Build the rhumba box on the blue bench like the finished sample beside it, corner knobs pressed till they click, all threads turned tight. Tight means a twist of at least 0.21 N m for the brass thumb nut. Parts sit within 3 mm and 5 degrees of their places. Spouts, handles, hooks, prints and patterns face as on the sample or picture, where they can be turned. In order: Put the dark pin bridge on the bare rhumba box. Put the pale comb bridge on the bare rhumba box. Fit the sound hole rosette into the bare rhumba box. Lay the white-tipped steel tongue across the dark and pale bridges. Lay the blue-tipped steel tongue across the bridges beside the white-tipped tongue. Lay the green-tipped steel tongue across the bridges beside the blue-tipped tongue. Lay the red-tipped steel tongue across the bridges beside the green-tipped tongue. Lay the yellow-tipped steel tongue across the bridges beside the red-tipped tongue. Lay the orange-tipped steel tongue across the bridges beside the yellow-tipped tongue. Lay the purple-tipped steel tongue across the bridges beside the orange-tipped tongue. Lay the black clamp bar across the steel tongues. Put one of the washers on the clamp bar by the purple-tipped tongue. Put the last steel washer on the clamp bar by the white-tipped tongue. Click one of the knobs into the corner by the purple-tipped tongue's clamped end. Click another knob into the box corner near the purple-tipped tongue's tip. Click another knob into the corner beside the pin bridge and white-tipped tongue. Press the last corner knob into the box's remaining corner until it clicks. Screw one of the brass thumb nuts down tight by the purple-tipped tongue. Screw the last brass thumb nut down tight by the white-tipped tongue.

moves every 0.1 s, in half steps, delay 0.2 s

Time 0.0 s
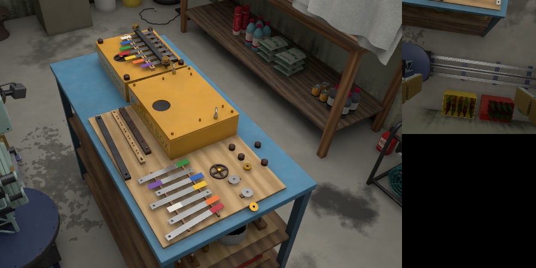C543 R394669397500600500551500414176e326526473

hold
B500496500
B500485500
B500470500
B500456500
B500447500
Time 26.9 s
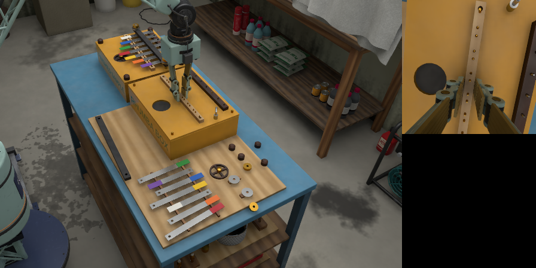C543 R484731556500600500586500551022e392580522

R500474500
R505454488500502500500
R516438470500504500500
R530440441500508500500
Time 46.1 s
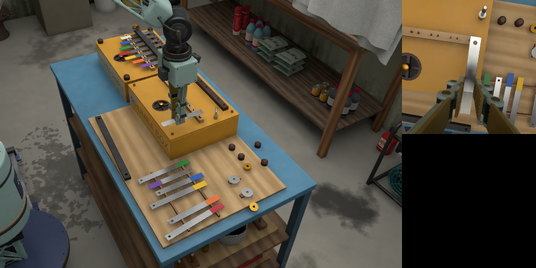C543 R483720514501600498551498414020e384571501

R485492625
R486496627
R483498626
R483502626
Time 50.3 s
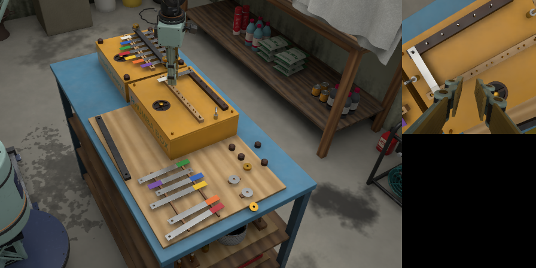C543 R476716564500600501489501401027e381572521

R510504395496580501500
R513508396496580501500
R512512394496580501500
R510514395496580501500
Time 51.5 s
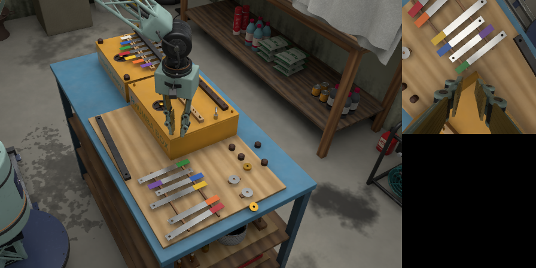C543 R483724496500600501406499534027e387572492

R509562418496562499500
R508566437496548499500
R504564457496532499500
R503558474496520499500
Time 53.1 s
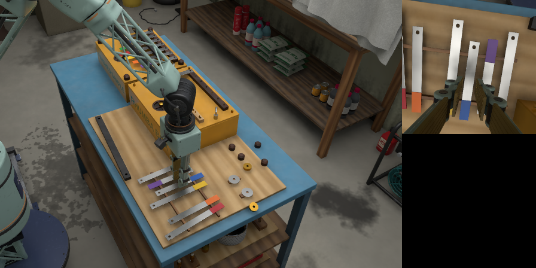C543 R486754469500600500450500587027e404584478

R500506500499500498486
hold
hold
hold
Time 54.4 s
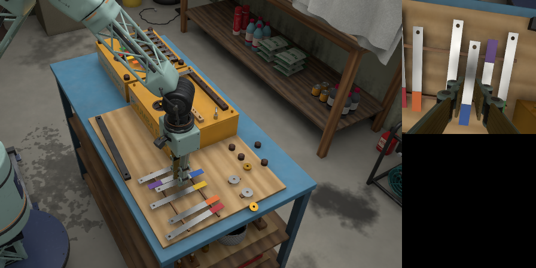C543 R486751470501600500449500586019e402583478

R496408576500440500500
R495422589501428502500
R498438597501422502500
R498450599501420502500
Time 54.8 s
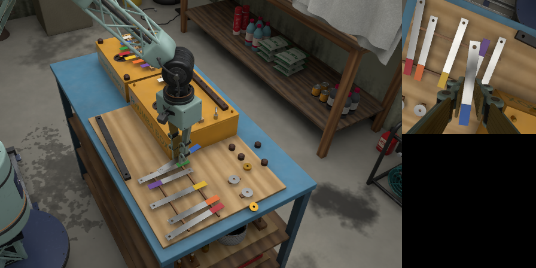C543 R485731480501600499427501568019e391575485

R496464599503418503500
R494472600503418503500
R497478601502420501500
R494482600502420501500
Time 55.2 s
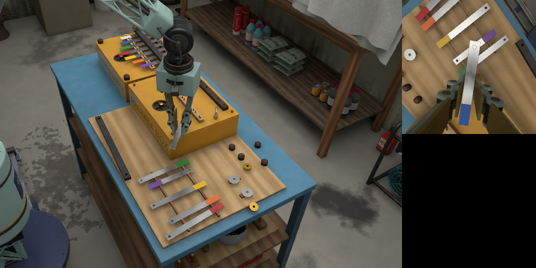C543 R484720499501600498402501518019e385571494

R496486599504420501500
R496490599504420501500
R496494599502420501500
R496498599502420501500
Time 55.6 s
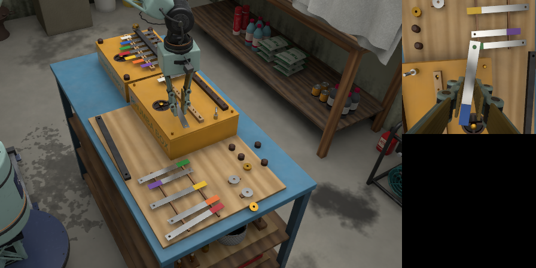C543 R483716520500600498408500461019e383571503

R496500599502420501500
R496502599504420501500
R496508599504420501500
R498512597502420499500
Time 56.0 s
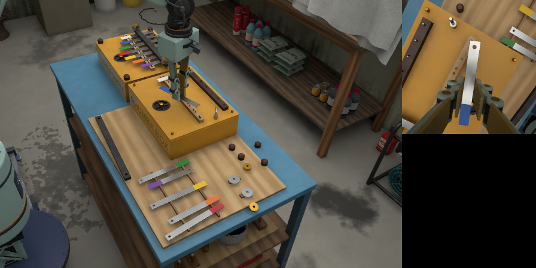C543 R483715540500600499444499417019e384572513

R498514597502420499500
R495516595502424499500
R497520587504432501500
R498522576504440501500
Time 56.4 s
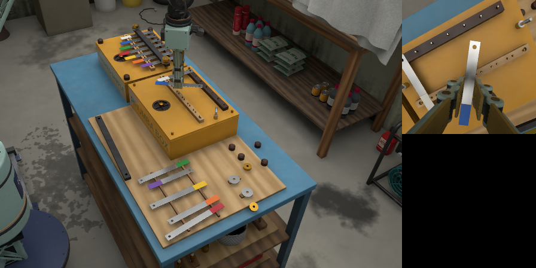C543 R482717560500600498498498400019e386576523

R498524557504452499500
R499524544504464499500
R499522525502478499500
R500516513502488499500
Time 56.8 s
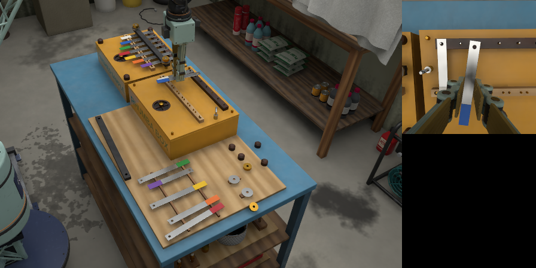C543 R481721576500600499541499409019e388580531

hold
R498502501
hold
hold
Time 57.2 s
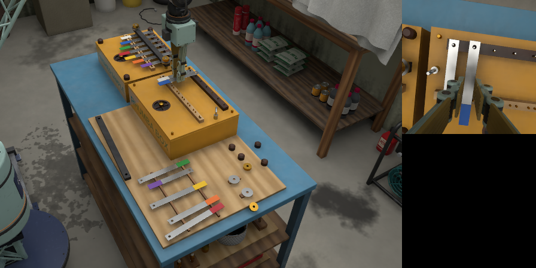C543 R481725580500600500551500414019e390581534

R500504500
R500510500
R500514500
R500512500
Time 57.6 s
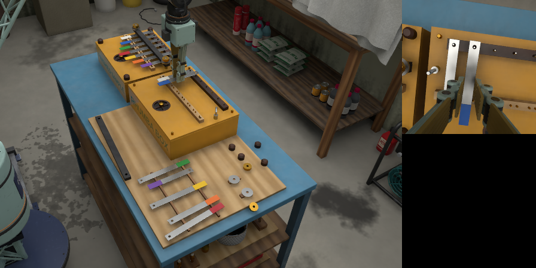C543 R481725580500600500551500414019e389581534

R500512500
R500514500
hold
hold
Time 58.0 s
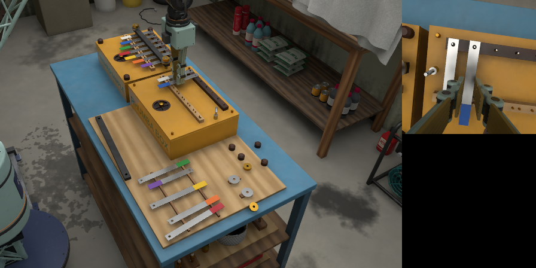C543 R481728580500600500551500414019e391582534

hold
R500502500500500500510
R500502500500500500507
hold
hold
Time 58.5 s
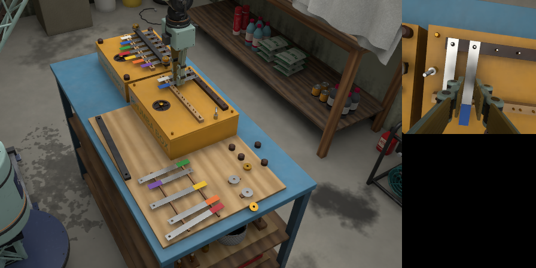C543 R481729580500600500551500414020e391582534

hold
hold
R500490500
R500476500
R498460488500510500500
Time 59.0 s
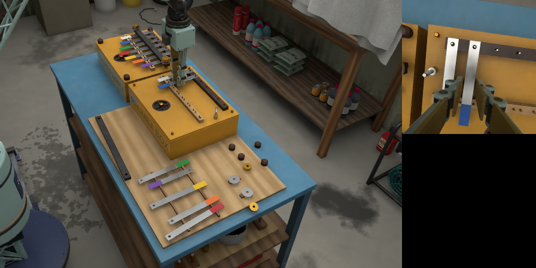C543 R481729580500600500551500414027e391582534

R497450468500528500500
R494448445500550500500
R493452427501568502500
R491466415501578502500
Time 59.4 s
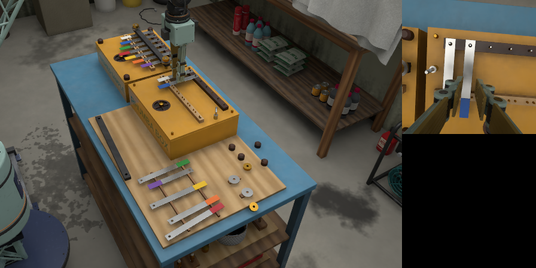C543 R481723578500600500546500411027e388579532

R490474411501580502500
R489480414498580501503
R491484413496580501500
R491490413497580503500
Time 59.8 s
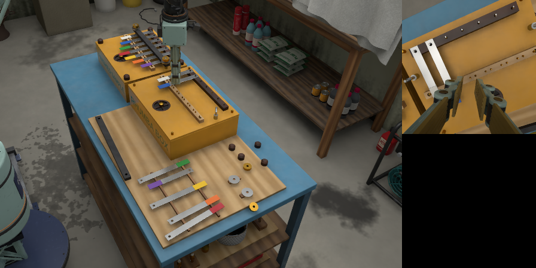C543 R479715563500600501499501400027e382573521

R491492413499580502500
R491498413498580501500
R491500413496580501500
R491504413496580501500
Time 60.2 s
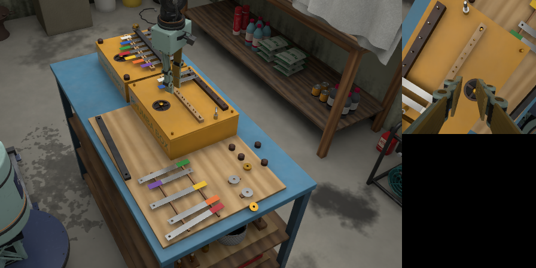C543 R477712545500600501445501417030e378569512

R491510413497580503500
R491514413498580501500
R491518413498580501500
R489522414496580501500
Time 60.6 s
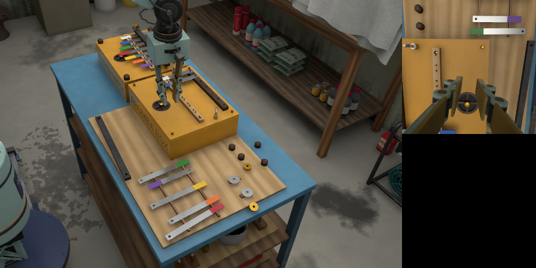C543 R475712525500600501405500467030e376567504

R489528414496580501500
R491540415496580501500
R491550413498580501500
R492564419498576501500
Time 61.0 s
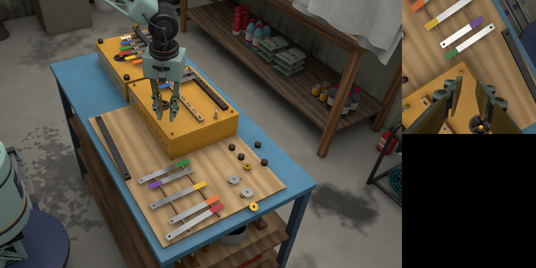C543 R473717507500600501403500525030e376566496

R490576424496570501500
R494584439496556499500
R496586457496540499500
R496574474498524499500
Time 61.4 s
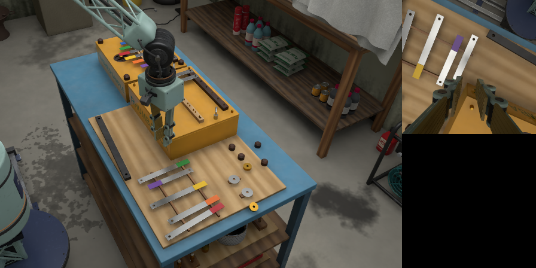C543 R471729490500600502430498572030e381569489

R498564488498514499500
R498546494
R500532500498502499500
R500518500
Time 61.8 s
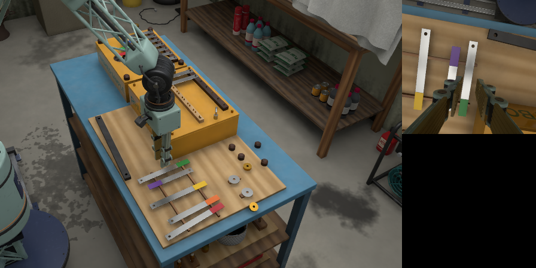C543 R470744484500600501447499585030e390574486

hold
hold
hold
R500516500
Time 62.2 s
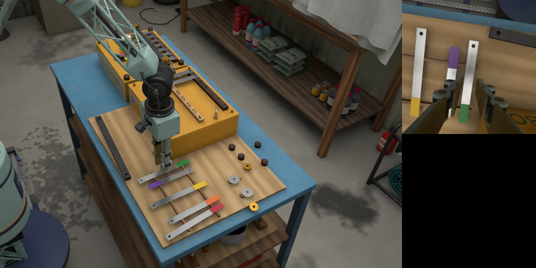C543 R470750483500600500448500586030e393576486

R500534500
R500540500
R500530500
R500516500
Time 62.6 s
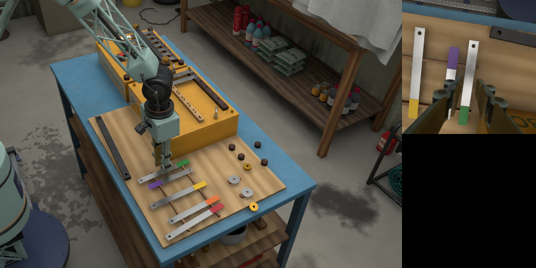C543 R470753483500600500448500585030e395577486

R500508500500500500483
hold
hold
hold
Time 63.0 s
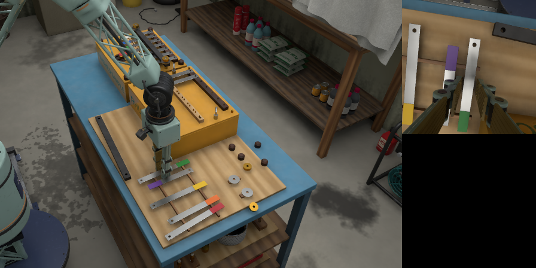C543 R470757483500600500448500585030e398579486

R500500500
hold
R500498500500500500491
R500484500
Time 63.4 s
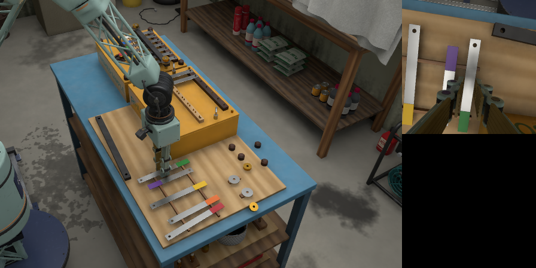C543 R470757483500600500448500585020e398579486

R500466500
R500438500
R500420500
R500408500
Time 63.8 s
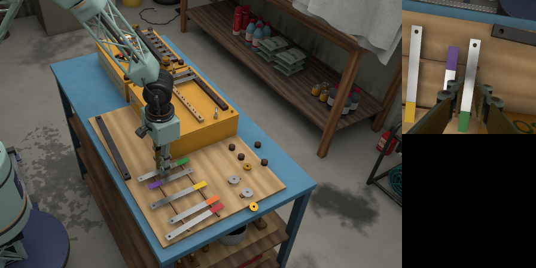C543 R470754483500600500448500585019e395578486

R501410502
R502420508501492502500
R504432520501480502500
R509446543499456502500
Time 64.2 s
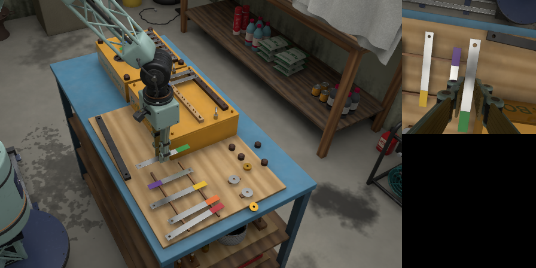C543 R470737483501600500448500585019e384570486

R513456563498434501500
R515466577500422500500
R515476579502420501500
R515480579502418501500
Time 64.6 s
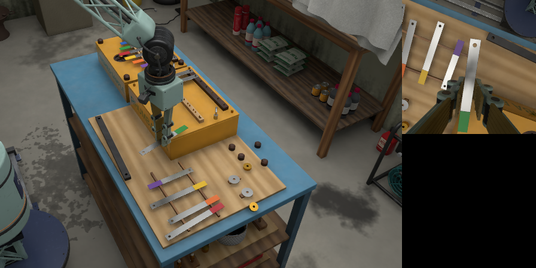C543 R471725489500600500431500572019e378567490

R513486580502418501500
R513488580504420499500
R515492579504420499500
R515492579502418499500
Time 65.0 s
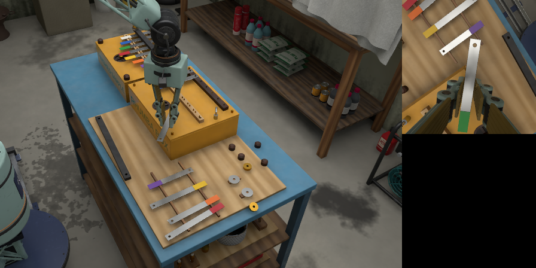C543 R474719507500600499401500515019e378567498

R515494579502418501500
R513496578502420501500
R513498578504420501500
R515500579504418499500
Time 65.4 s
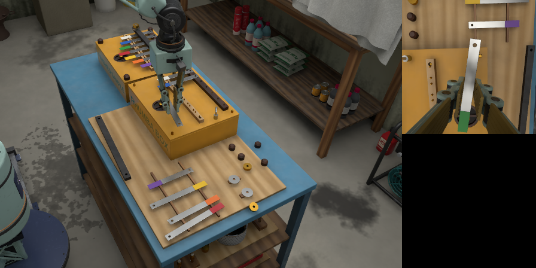C543 R477718524500600499409499458019e380569505

R515500579502418499500
R513502580502418499500
R513504580502420499500
R515508579504420499500
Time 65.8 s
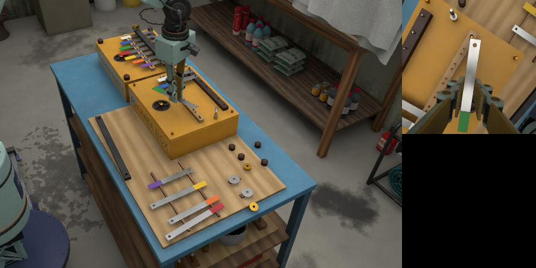C543 R480718540500600499448499415019e384572513

R515510577504420499500
R514512573504422499500
R512516569502428499500
R509518558502442499500
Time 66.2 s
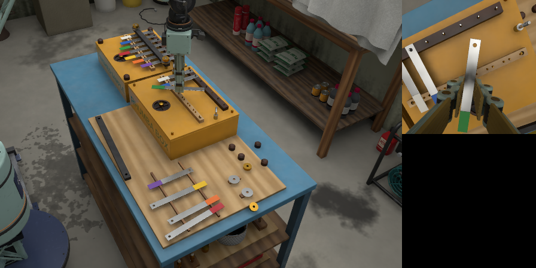C543 R483719556500600499503499400019e387576521

R506522542502456499500
R506520525504474499500
R502516512502486499500
R501508502
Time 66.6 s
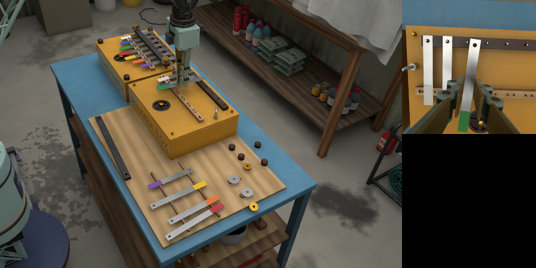C543 R485723568500600499545499411019e391580528

R500504500
R500500500
hold
R500500500
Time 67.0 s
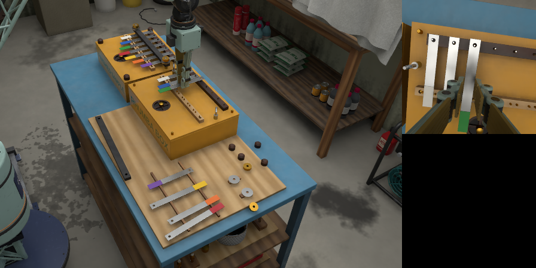C543 R486725570500600500551500414019e392581529

R500504500
R499508498
R499512498
R500514500
R500514500
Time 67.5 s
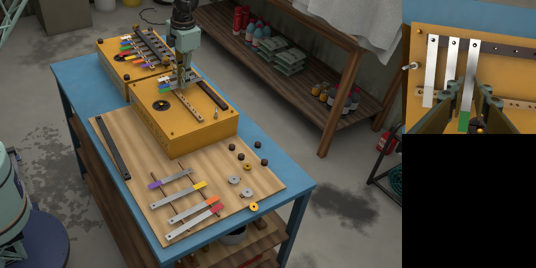C543 R485726570500600500551500414019e392581529

R500514500
hold
hold
hold
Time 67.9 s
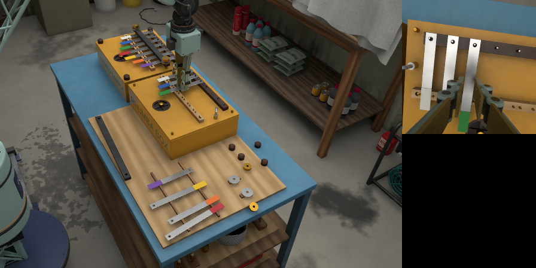C543 R485729570500600499551500414019e393582530

hold
R500502500500500500510
R500502500500500500507
hold
hold
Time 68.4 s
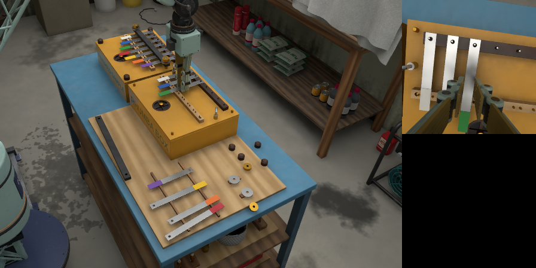C543 R485729570500600500551500414020e393582529

R500490500
R500476500
R500464485500508500500
R500462465500522500500
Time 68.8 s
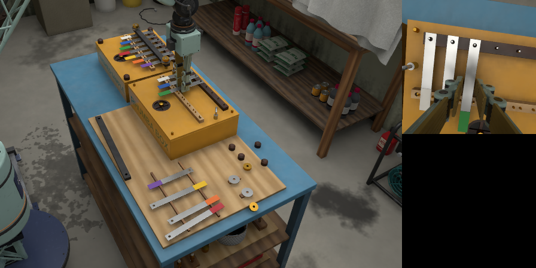C543 R486728570500600500551500414027e393582529

R501470433500538500500
R502478408501554502500
R502488387501568502500
R503496376500574500500
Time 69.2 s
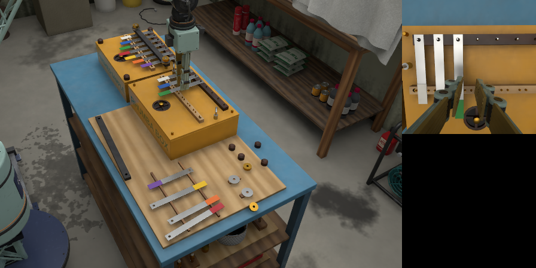C543 R486722563501600500538499407027e390579525

R501500372498576501503
R501506370498576501500
R503512370498576501500
R501512370496576501500
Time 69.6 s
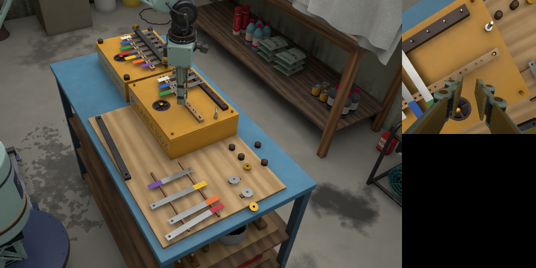C543 R486720535500600501481501402030e388574512

R501514370496576501500
R503518372496576501500
R503518370496576501500
R501522372496574501500
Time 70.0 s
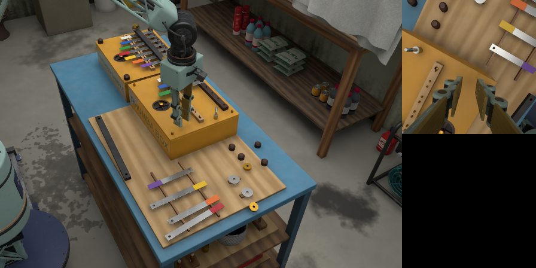C543 R486723509500600502432501426030e388573499

R500524373496574501500
R502524374496574501500
R504526374496576501500
R504528374494576500500
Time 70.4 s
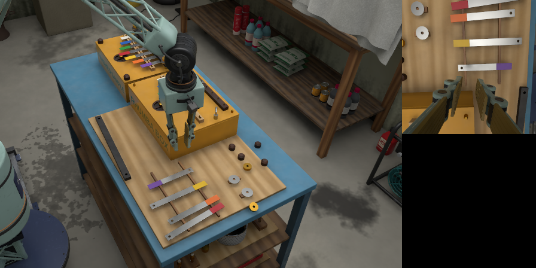C543 R486727482500600502404500471030e390574487

R502532374494574500500
R503534376496572501500
R503536376496572501500
R502540382496568499500
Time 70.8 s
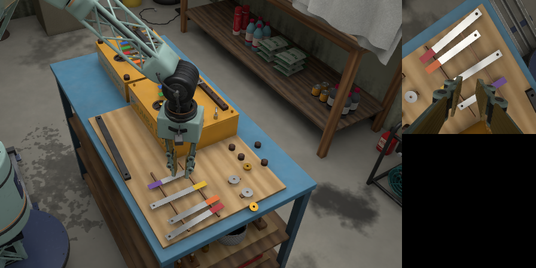C543 R487733457500600502403499525030e394577474

R502542395496562499500
R502540410496552499500
R504540430496542499500
R501538448496532499500
